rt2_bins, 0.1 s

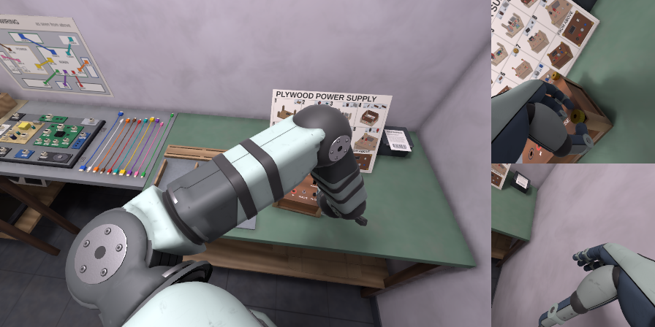R 332 -454 549, 0 0 -100, 100 0 0, 81, tips 13 -10 103, 18 89 104, 3 90 105, -11 90 102. L 543 113 84, -1 1 -100, -89 -45 1, 15, tips 14 -20 91, 14 -59 91, 6 -37 62, -8 -34 55. Base. Head 43 52. Camera 109 50 763, 45 42 -79, 69 -73 0

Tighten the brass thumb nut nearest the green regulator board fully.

0 128 128 128 128 128 128 0 128 128 128 128 128 128 128 128 128 128 128 128 128 128 128 128 128 128 230 128 127 128 128 129 128 128 128 128 128 128 128 128 128 128 128 128
